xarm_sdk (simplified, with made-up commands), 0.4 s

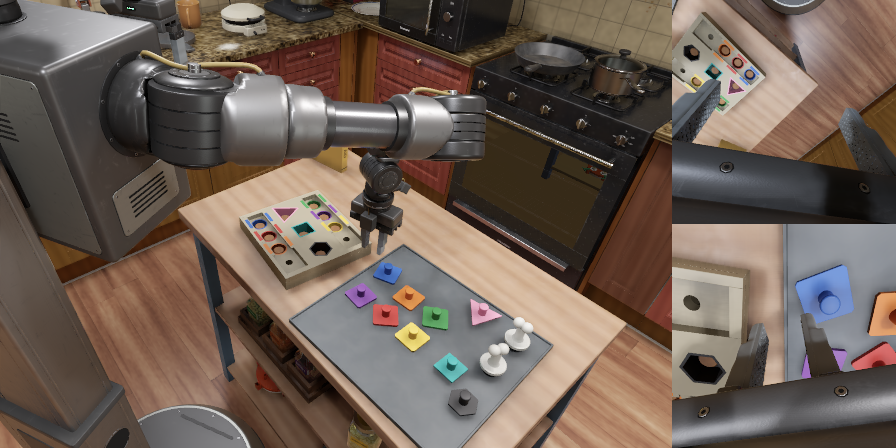R 461 -392 77, 0 0 -100, -22 -98 0, 32. L 315 15 490, 0 0 -100, 0 100 0, 110. Base. Camera -353 -615 832, 72 28 -64, 38 -92 2
right.set_servo_cartesian([460.6, -391.6, 77.1, -179.9, 0.1, -12.8])
right.set_gripper_position(244)
left.set_servo_cartesian([314.8, 14.7, 490.4, 180.0, 0.0, -179.9])
left.set_gripper_position(850)
base.move(0.0, 0.0, 0.0)

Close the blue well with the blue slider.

right.set_servo_cartesian([448.8, -438.3, 69.1, -180.1, -0.2, -6.9])
left.set_servo_cartesian([314.8, 15.2, 490.4, 180.0, 0.0, -180.0])
